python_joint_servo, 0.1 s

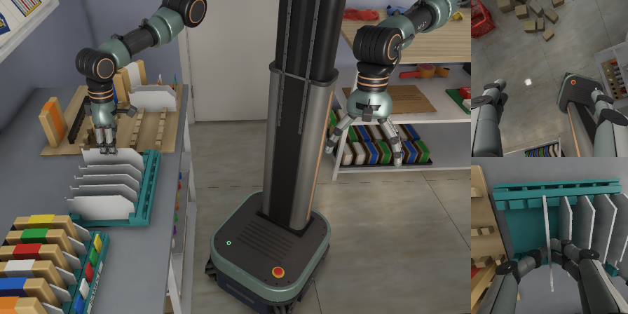R joints 2 8 84 9 -79 -38, 450 -281 120, 11 3 -99, 79 60 11, 0, tips 0 -9 145, 12 7 146, -12 7 146. L joints -49 17 136 0 -79 116, 204 308 221, 16 16 -98, 21 -97 -12, 126, tips 0 75 145, 12 -74 147, -12 -74 147. Torso joints 935. Base. Camera 881 442 741, -62 -44 -65, -58 82 0
right.servo_j([0.031, 0.131, 1.460, 0.163, -1.376, -0.662])
right.gripper.move(0.000)
right.move_thumb(0.000, -0.009, 0.145)
right.move_index(0.012, 0.007, 0.146)
right.move_middle(-0.012, 0.007, 0.146)
left.servo_j([-0.853, 0.305, 2.379, 0.008, -1.386, 2.019])
left.gripper.move(0.126)
left.move_thumb(0.000, 0.075, 0.145)
left.move_index(0.012, -0.074, 0.147)
left.move_middle(-0.012, -0.074, 0.147)
torso.move(0.935)
base.move(0.000, 0.000, 0.000)

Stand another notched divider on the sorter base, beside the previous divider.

right.servo_j([0.048, 0.134, 1.401, 0.179, -1.343, -0.673])
right.move_thumb(0.000, 0.003, 0.140)
right.move_index(0.012, -0.003, 0.142)
right.move_middle(-0.012, 0.000, 0.143)
left.servo_j([-0.852, 0.304, 2.379, 0.007, -1.387, 2.018])
